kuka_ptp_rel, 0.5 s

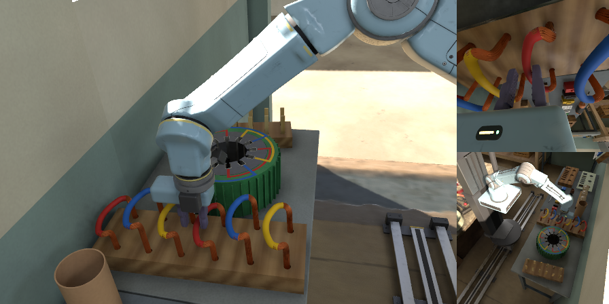R joints 18 56 27 78 -44 62 -92, 677 -31 87, 0 0 -100, -100 -3 0, 25. Torso joints 537. Base. Camera 475 436 561, 24 -80 -55, -97 -23 -8

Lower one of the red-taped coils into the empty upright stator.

PTP_REL {A1 0.07, A2 0.04, A3 0.00, A4 -0.08, A5 0.00, A6 0.14, A7 -0.18}
GRIP(0.3)
